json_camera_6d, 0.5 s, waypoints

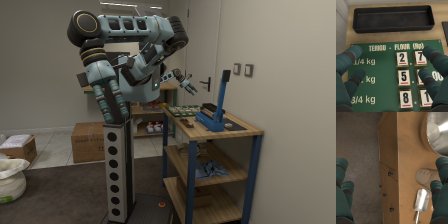R -127 8 512, 35 94 5, 23 -3 -97, 112, tips 19 -66 131, 19 66 131, -19 66 131, -19 -66 131. L 212 -176 1776, 67 66 34, 20 27 -94, 79, tips 19 48 131, 19 -47 131, -19 -48 131, -19 48 131. Base. Camera 468, 2 -96 -27
{"right": {"position": [-0.127, 0.008, 0.512], "rotation": [0.909, -0.351, 0.225, 0.228, -0.034, -0.973], "gripper": 0.112, "thumb": [0.019, -0.066, 0.131], "index": [0.019, 0.066, 0.131], "middle": [-0.019, 0.066, 0.131], "ring": [-0.019, -0.066, 0.131]}, "left": {"position": [0.212, -0.176, 1.776], "rotation": [0.711, -0.702, -0.054, 0.200, 0.275, -0.940], "gripper": 0.079, "thumb": [0.019, 0.048, 0.131], "index": [0.019, -0.047, 0.131], "middle": [-0.019, -0.048, 0.131], "ring": [-0.019, 0.048, 0.131]}, "base": [0.000, 0.000, 0.000]}

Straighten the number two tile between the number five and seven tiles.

{"right": {"position": [-0.127, 0.008, 0.512], "rotation": [0.909, -0.352, 0.226, 0.229, -0.034, -0.973], "gripper": 0.112, "thumb": [0.019, -0.066, 0.131], "index": [0.019, 0.066, 0.131], "middle": [-0.019, 0.066, 0.131], "ring": [-0.019, -0.066, 0.131]}, "left": {"position": [0.182, -0.179, 1.784], "rotation": [0.711, -0.702, -0.046, 0.201, 0.265, -0.943], "gripper": 0.079, "thumb": [0.019, 0.048, 0.131], "index": [0.019, -0.048, 0.131], "middle": [-0.019, -0.048, 0.131], "ring": [-0.019, 0.048, 0.131]}, "base": [0.000, 0.000, 0.001]}
